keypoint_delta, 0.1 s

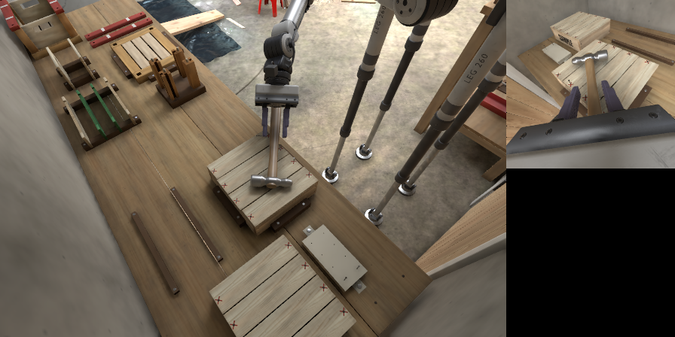R 17 571 478, -9 51 -85, -100 -8 5, 40. Base. Camera 686, -6 84 54, 100 7 0

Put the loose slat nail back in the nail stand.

R501484497470502504514508506 B500500500
